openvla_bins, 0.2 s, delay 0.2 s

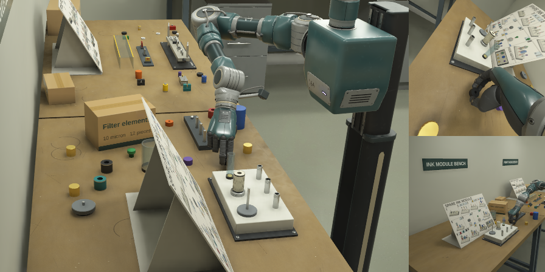R 62 62 1696, -5 90 43, -13 42 -90, 19, tips 15 31 124, 23 65 125, 6 64 125, -10 40 60, -21 40 55. Base. Camera 803, 5 -90 -43

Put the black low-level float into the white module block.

131 103 103 127 131 130 10 128 128 128 128 127 128 128 127 127 128 129 127 128 129 127 128 128 128
